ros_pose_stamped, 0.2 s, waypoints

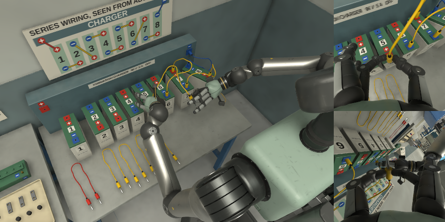R 516 -7 1044, 22 87 -44, -74 44 50, 9, tips 0 -15 128, 23 87 141, 0 11 130, -23 77 145. L 640 124 996, 74 -29 -61, -44 -89 -12, 9, tips 0 15 144, 23 -77 145, 0 -12 145, -23 -78 145. Base. Camera 7 451 1918, 48 -31 -82, -51 -86 2
right_pose: {position: {x: 0.5163, y: -0.0074, z: 1.0436}, orientation: {x: -0.303, y: 0.791, z: 0.435, w: 0.305}}
right_gripper: {position: 0.0088}
right_thumb: {thumb_x: 0.0000, thumb_y: -0.0154, thumb_z: 0.1284}
right_index: {index_x: 0.0230, index_y: 0.0869, index_z: 0.1414}
right_middle: {middle_x: 0.0000, middle_y: 0.0111, middle_z: 0.1301}
right_ring: {ring_x: -0.0230, ring_y: 0.0774, ring_z: 0.1453}
left_pose: {position: {x: 0.6396, y: 0.1242, z: 0.9963}, orientation: {x: 0.868, y: -0.229, z: 0.439, w: 0.049}}
left_gripper: {position: 0.0090}
left_thumb: {thumb_x: 0.0000, thumb_y: 0.0146, thumb_z: 0.1439}
left_index: {index_x: 0.0230, index_y: -0.0774, index_z: 0.1450}
left_middle: {middle_x: 0.0000, middle_y: -0.0121, middle_z: 0.1454}
left_ring: {ring_x: -0.0230, ring_y: -0.0776, ring_z: 0.1450}
base: {forward: 0.0000, left: 0.0000, turn_left: 0.000}

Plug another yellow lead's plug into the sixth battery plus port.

right_pose: {position: {x: 0.5329, y: -0.0167, z: 1.0227}, orientation: {x: -0.342, y: 0.741, z: 0.441, w: 0.375}}
right_gripper: {position: 0.0000}
right_thumb: {thumb_x: 0.0000, thumb_y: -0.0073, thumb_z: 0.1243}
right_index: {index_x: 0.0230, index_y: 0.0889, index_z: 0.1400}
right_middle: {middle_x: 0.0000, middle_y: -0.0031, middle_z: 0.1215}
right_ring: {ring_x: -0.0230, ring_y: 0.0774, ring_z: 0.1454}
left_pose: {position: {x: 0.6931, y: 0.1245, z: 1.0077}, orientation: {x: 0.863, y: -0.206, z: 0.460, w: 0.036}}
left_gripper: {position: 0.0000}
left_thumb: {thumb_x: 0.0000, thumb_y: -0.0055, thumb_z: 0.1337}
left_index: {index_x: 0.0230, index_y: -0.0775, index_z: 0.1449}
left_middle: {middle_x: 0.0000, middle_y: 0.0180, middle_z: 0.1292}
left_ring: {ring_x: -0.0230, ring_y: -0.0777, ring_z: 0.1450}
base: {forward: 0.0000, left: 0.0001, turn_left: 0.000}
